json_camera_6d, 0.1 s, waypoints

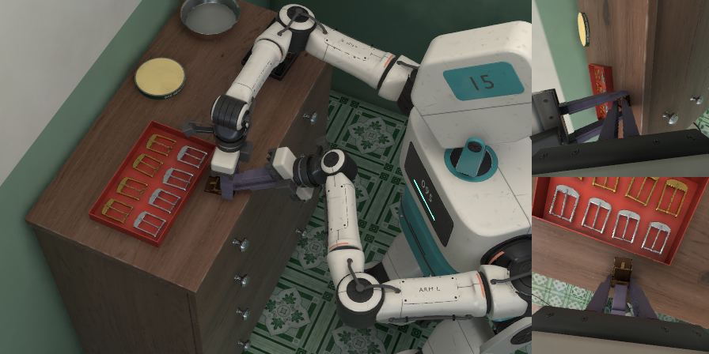R -78 18 1955, -3 56 83, 24 -80 55, 40. L -66 12 1944, -83 12 54, 50 58 64, 8. Camera 2495, 1 -56 -83
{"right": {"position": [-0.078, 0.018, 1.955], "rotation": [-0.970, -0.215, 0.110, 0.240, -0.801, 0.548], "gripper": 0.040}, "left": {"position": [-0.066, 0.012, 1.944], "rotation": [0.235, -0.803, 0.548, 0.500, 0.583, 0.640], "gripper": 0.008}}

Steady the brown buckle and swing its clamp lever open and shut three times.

{"right": {"position": [-0.076, 0.021, 1.960], "rotation": [-0.973, -0.189, 0.129, 0.229, -0.803, 0.550], "gripper": 0.001}, "left": {"position": [-0.069, 0.010, 1.939], "rotation": [0.233, -0.802, 0.550, 0.548, 0.575, 0.607], "gripper": 0.012}}
